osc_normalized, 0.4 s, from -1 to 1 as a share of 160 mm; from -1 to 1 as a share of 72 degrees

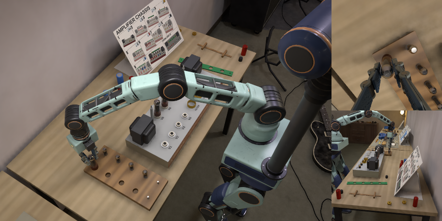R 571 389 919, 0 0 -100, -25 -97 0, 27. Base. Camera -18 772 2040, 32 -53 -79, -86 -51 0

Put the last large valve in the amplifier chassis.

[-0.029, -0.131, 0.362, 0.003, 0.008, -0.021, 0.71, 0.000, 0.000, 0.000]
